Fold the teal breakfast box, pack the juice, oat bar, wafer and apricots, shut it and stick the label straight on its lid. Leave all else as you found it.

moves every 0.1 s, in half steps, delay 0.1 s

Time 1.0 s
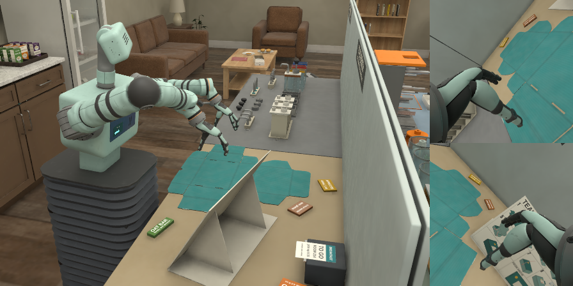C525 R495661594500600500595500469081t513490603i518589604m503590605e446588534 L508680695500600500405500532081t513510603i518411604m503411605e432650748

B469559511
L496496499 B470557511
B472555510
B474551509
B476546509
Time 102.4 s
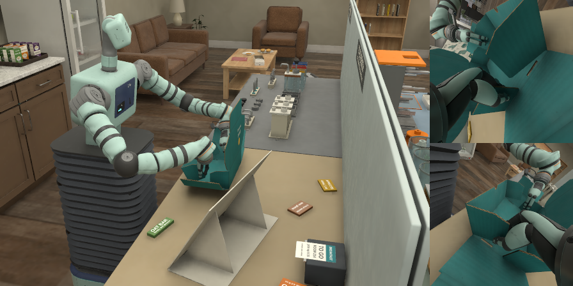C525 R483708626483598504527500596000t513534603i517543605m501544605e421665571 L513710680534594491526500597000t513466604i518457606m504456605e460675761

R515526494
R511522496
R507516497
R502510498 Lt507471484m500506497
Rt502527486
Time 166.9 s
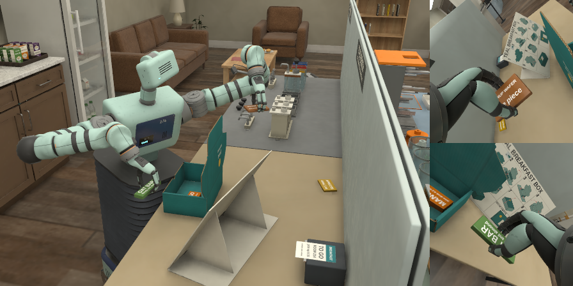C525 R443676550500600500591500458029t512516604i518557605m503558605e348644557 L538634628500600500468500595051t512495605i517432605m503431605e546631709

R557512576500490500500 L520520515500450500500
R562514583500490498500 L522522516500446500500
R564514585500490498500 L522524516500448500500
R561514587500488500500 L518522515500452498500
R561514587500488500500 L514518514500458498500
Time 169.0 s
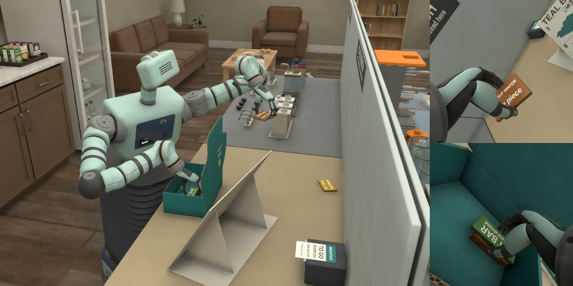C525 R475708591500600500597500476037t512512605i518562605m503562606e395673549 L546643633500600500418500557051t512495605i517432605m503431605e544628713

hold
hold
Rt500501500i500501500m501500500
hold
R498476500
R498446500
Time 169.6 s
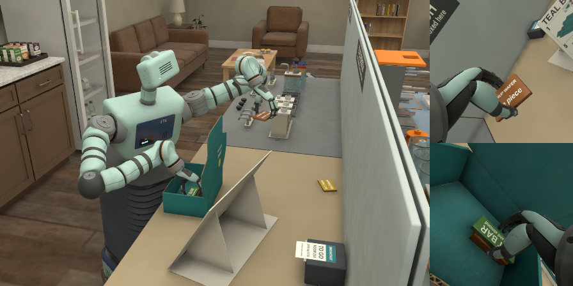C525 R475707591500600500597500476047t513509605i518569605m504569606e395673549 L546643633500600500418500557051t512495605i517432605m503431605e544628713

R496420499
R494400499t500499500i500501500m500501500
R479404479500504500500
R455426448500510500500
R440446428502512500500t500499500i500501500
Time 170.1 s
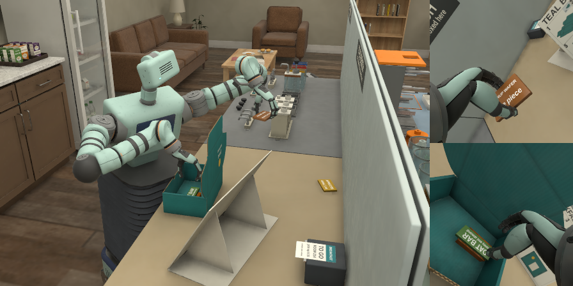C525 R472685587500600499596499474048t513509605i518570605m504570606e394656547 L546643633500600500418500557051t512495605i517432605m503431605e544628713

R434456419502514500500t500499500i500501500m500501500
R432460416500514500500t500498500i500502500e399478513
R432460418500514502500t500499500i500501500e404478519
R438464428500514502500t500499500i500501500m500501500e422480522
R449470439498512502500t500499500i500501500e438484521
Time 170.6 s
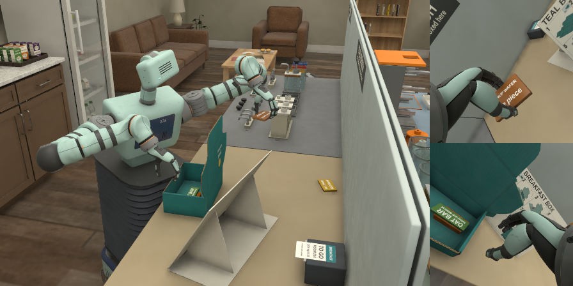C525 R454674565501600500592500461051t512508605i518571605m504571605e366647549 L546643633500600500418500557051t512495605i517432605m503431605e544628713

R468482461e463488514
R488492486
R498496500500502500500
hold
hold
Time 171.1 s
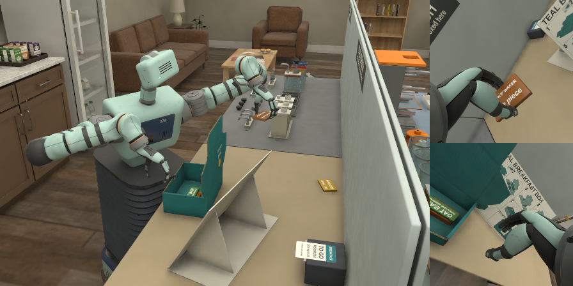C525 R449671558500600500590500457052t512507605i518572605m504571605e356644553 L546643633500600500418500557051t512495605i517432605m503431605e544628713

hold
R498498500 Lt502480498m500507498
L498498500
R498498500
hold
hold
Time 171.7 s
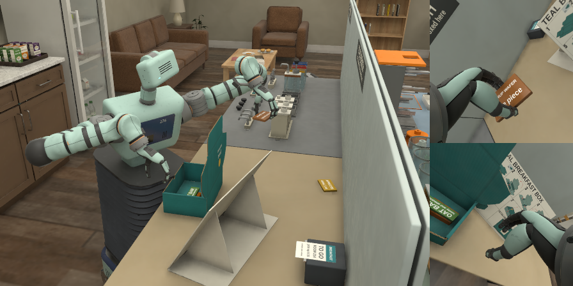C525 R449671558500600500590500457052t512507605i518572605m504571605e356644553 L546644633500600500418500557051t513495605i517432605m503432605e544628713

hold
B497497502
B491489508
B483480515
Lt500479499 B476471521
B470463526
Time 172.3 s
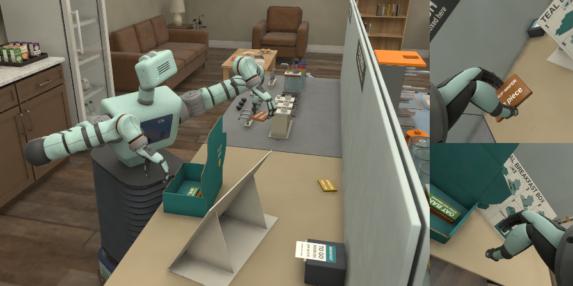C525 R447671559500600500591500459052t512507605i518572605m504572605e353644552 L542644636499600500417499555051t513495605i517432605m503432605e537628717

B466457530
B462453533
B461451535
B461452534
B463454532
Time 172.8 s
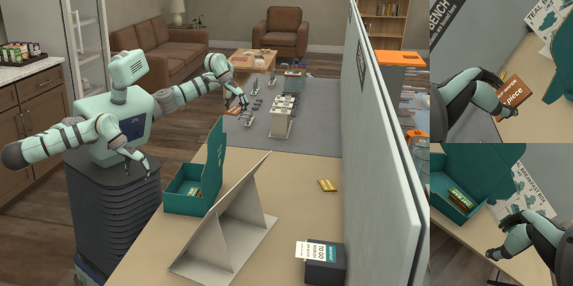C525 R429671563500600500596500470052t512507605i518572605m504572605e338644545 L515643650500600500411500545051t513495605i517432605m503432605e502628730

B466458530
B471464526
B477472520
B485481513
B493491506
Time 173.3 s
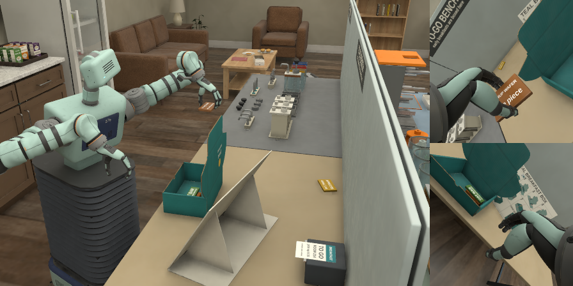C525 R414671564501600500598499481052t512507605i518572605m504571605e326644537 L489643660500600500407500536051t513495605i517432605m503432605e470628738

R505498505
hold
hold
hold
Lt499479498i501512499
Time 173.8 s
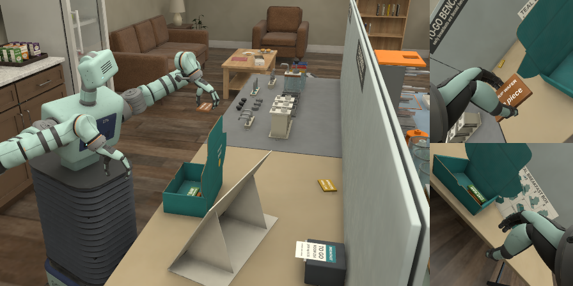C525 R414671564500600500598500482052t512507605i518572605m504572605e325644536 L489644661500600500406500535051t513495605i517432605m503432605e466628738

hold
hold
hold
Lt502480498
hold
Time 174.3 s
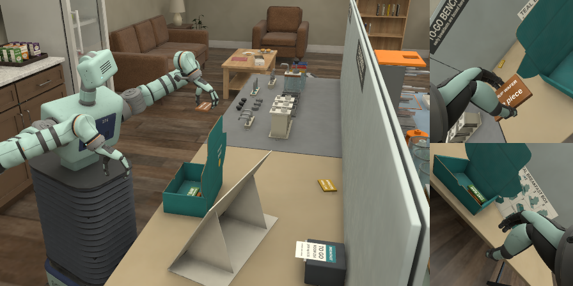C525 R413671564500600500598500482052t512507605i518572605m504572605e325644536 L488644661500600500406500535051t511495605i518432606m503431605e466628738

L494510485
L494532463500498500500
L495552441500494500500
L493564426500494500500
L490568420500494500500
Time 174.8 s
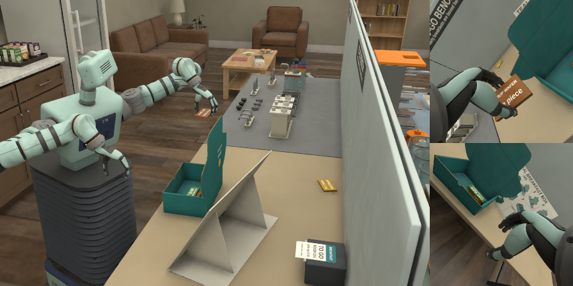C525 R413671564500600500598500482052t512507605i518572605m504572605e325644536 L487651653500600500405500533051t512495605i518432606m503431605e470630732

L488570419498494500500t503480498i499513498
L490570422498494500500
L490570422498496498500
L490570422498496498500
L490572422498494500500
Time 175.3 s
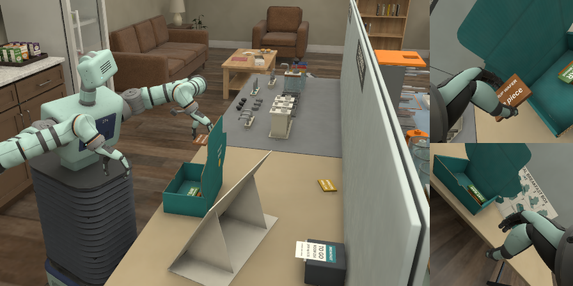C525 R413671564500600500598500482052t512507605i518572605m504572605e325644536 L485671631500600501404500528051t513495605i518432605m503432605e477637710

L492580434
L493592452498496500500e504568450
L496600475e503576470
L499604494
L500594502
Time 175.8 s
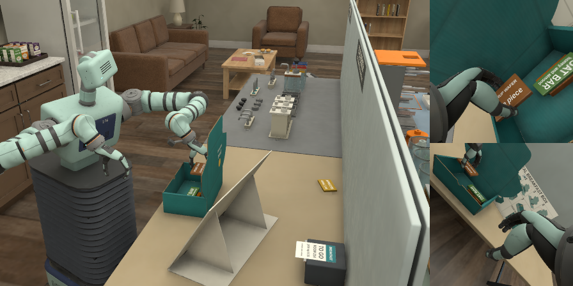C525 R413671564500600500598500482052t512507605i518572605m504572605e325644536 L483695615499600501403499524051t513495605i518432605m503432604e478652694

L499574504
L497554504
L497536504t500481498i499511498m500506499
L498518502t500492500i500505500m500503500
Lt500501500i501500500m500499500
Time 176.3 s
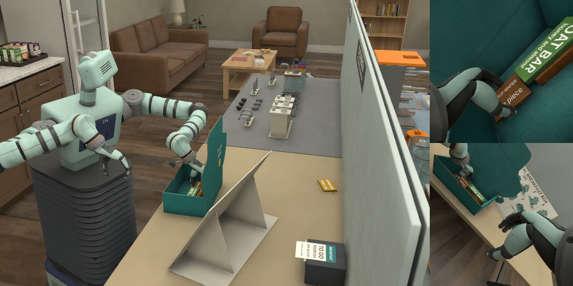C525 R413671564500600500598500482052t512507605i518572605m504572605e325644536 L483714615500600500403500524051t513495605i518432605m503432604e478664694

Lt500501500i501499500
Lt500501500i500498500m500498500
Lt500501500i500497500m500498500
Lt500503500i500495500m500496500
Lt500507500i500487500m500491500
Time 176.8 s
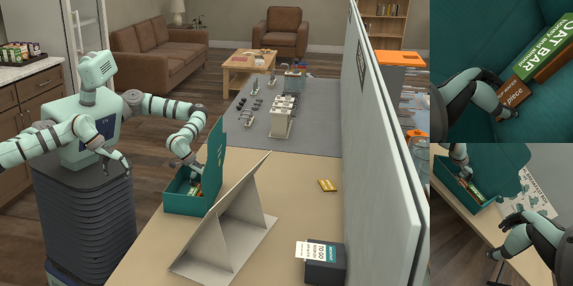C525 R413671564500600500598500482052t512507605i518572605m504572605e325644536 L483715615500600500403500524056t513498605i518430605m503429605e477665694

Lt500505500i500486499
Lt500501500i500488499
Li500498500m500497501
L500476502i500503501
L500448502
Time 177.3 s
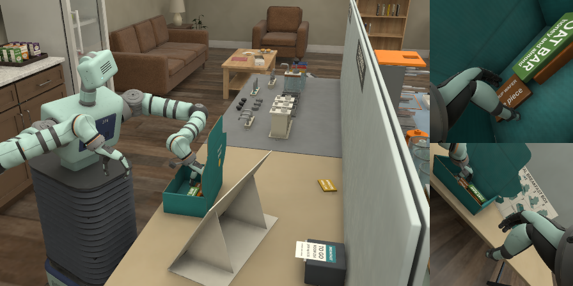C525 R413671564500600500598500482052t512507605i518572605m504571605e325644536 L483715615500600500403500524072t513502605i518416605m503420605e477665694

L498420502i500503500
L498398502
L498392512
L498396526
L500416553
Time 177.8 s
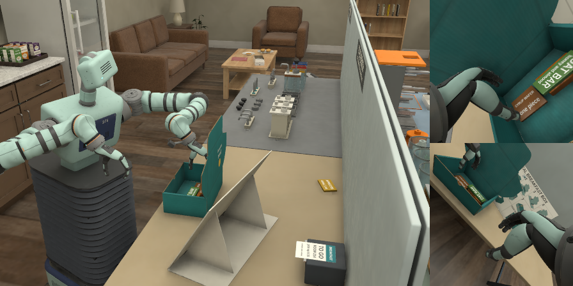C525 R413671564500600500598500482052t512507605i518572605m504572605e325644536 L483691617500600500403500524070t513502605i518420605m503419606e478651695

L501442585
L506462604
L513474609
L521486611
L528494608
